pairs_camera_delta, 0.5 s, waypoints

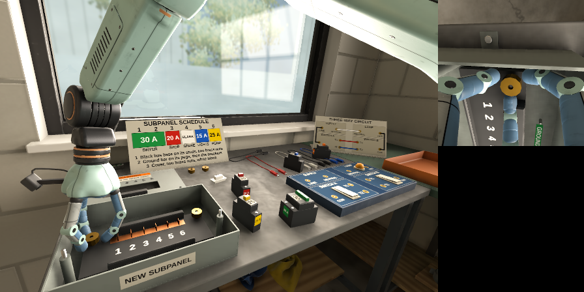R -252 179 396, -7 99 9, 9 -9 99, 31, tips 0 -24 147, 21 12 147, -21 11 146. Base. Camera 330, 5 -95 -30

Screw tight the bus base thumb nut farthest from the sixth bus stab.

position x=+0 y=+1 z=+0 rotation rx=+0.0 ry=-0.3 rz=-0.1 grip=-14 thumb thumb_x=+0 thumb_y=+7 thumb_z=+0 index index_x=-6 index_y=-3 index_z=+0 middle middle_x=+4 middle_y=-1 middle_z=+1
